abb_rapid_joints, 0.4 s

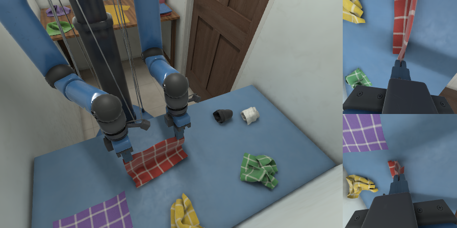R joints -30 16 94 -5 -98 111, 517 9 880, 22 2 -98, -97 -13 -22, 2. L joints -2 3 111 -2 -102 -81, 491 212 880, 21 3 -98, -97 -13 -21, 2. Torso joints 699. Base. Camera 786 62 1444, -57 22 -79, 33 94 2
T_ROB_R: MoveAbsJ [-29.5,15.7,94.2,-5.0,-98.0,110.8], vmax, fine, tool0;
T_ROB_R: g_MoveTo 1.9;
T_ROB_L: MoveAbsJ [-1.5,3.3,110.6,-1.9,-101.6,-81.5], vmax, fine, tool0;
T_ROB_L: g_MoveTo 1.9;
Set_torso [699.4];
Set_base [0.0,0.0,0.0];

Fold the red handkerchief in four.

T_ROB_R: MoveAbsJ [-28.8,18.3,98.9,-7.2,-101.3,110.9], vmax, fine, tool0;
T_ROB_R: g_MoveTo 0.0;
T_ROB_L: MoveAbsJ [-1.9,7.6,113.8,-2.2,-104.8,-83.3], vmax, fine, tool0;
T_ROB_L: g_MoveTo 0.0;
